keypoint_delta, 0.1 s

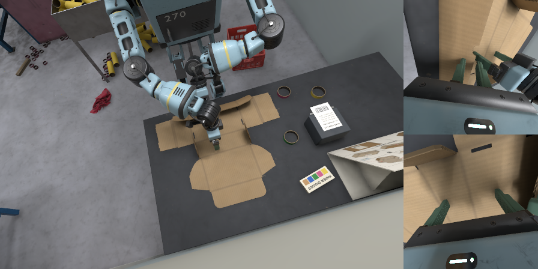R -58 877 392, 1 100 0, -25 0 97, 105. L -84 836 494, 14 81 -57, 21 -58 -78, 24. Base. Camera 1692, -11 90 42, 99 12 0

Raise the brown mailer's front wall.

R499509501500500496499499505 L500494502500500499498504507 B500500500
